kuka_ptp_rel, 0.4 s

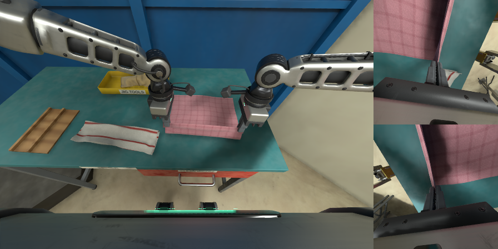R joints 95 52 -107 118 91 -79 -19, 359 -196 924, -10 0 -100, 99 -9 -10, 3. L joints 106 22 -120 105 -75 65 -23, 384 73 923, -10 0 -100, -99 11 10, 3. Torso joints 436. Base. Head 0 55. Camera 112 0 1298, 57 0 -82, 0 -100 0

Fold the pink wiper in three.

R: PTP_REL {A1 -1.50, A2 -4.07, A3 -0.51, A4 -11.54, A5 3.25, A6 0.24, A7 -8.03}
R: GRIP(5.9)
L: PTP_REL {A1 -4.52, A2 -3.55, A3 1.26, A4 -12.88, A5 3.37, A6 2.91, A7 -8.90}
L: GRIP(5.5)
SET_torso({t1 1.9})
